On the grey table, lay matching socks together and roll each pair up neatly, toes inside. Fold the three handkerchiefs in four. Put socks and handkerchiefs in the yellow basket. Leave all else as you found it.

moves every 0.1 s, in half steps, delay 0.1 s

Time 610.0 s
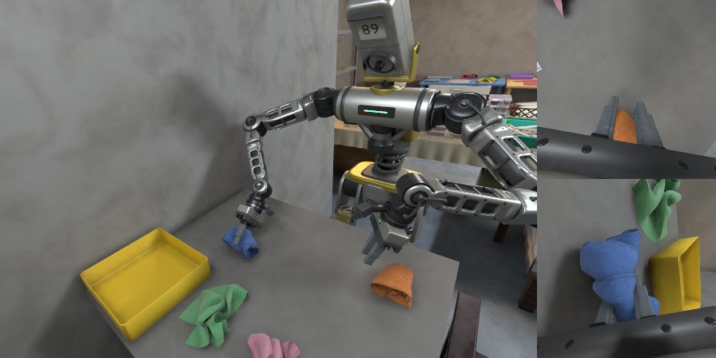C527 R461649422456562435461421452017e481573516 L553626375463593506515500599024e645588365

hold
hold
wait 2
R500504500
R500508500
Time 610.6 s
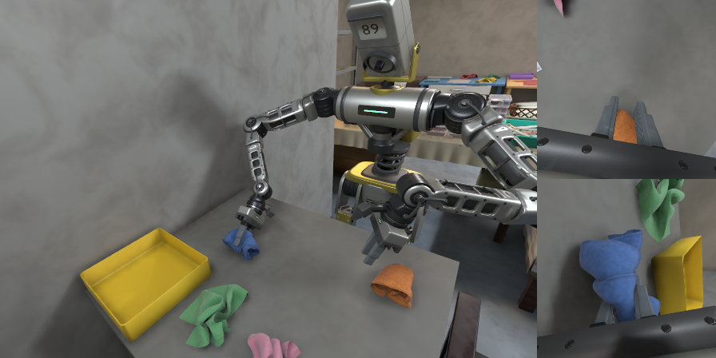C527 R461650422456562435461421452017e481574516 L553626375463593506515500599024e645588365

R500510498498498500500
R500508498
hold
R500502500500500500497
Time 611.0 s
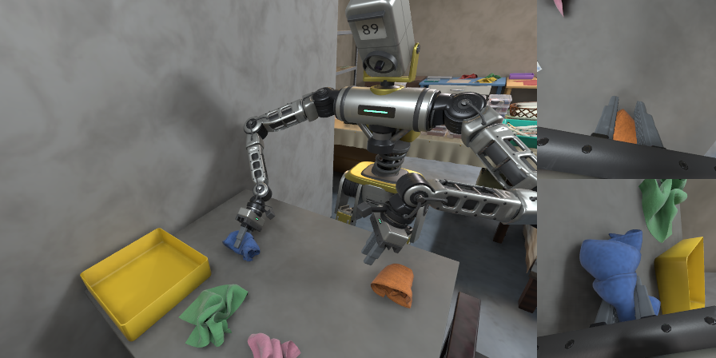C527 R462652422457561434462421452017e481575516 L553626375463593506515500599024e645588365

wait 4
R495490493500500502540
R489478489500500502540
R487474487500502500537
R493488491
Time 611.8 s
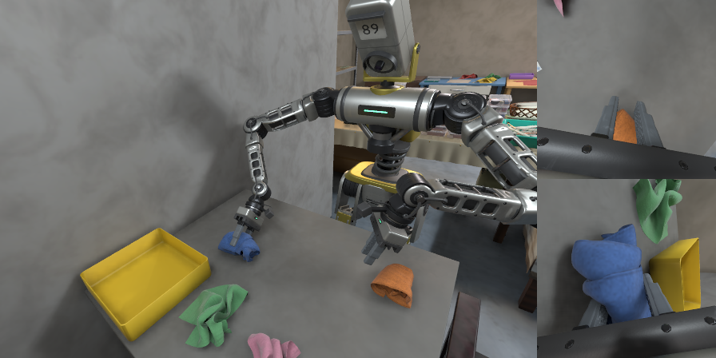C527 R460649420456560433463420452056e481574515 L553626375462593506515500599024e645588365

R495494493
hold
hold
hold
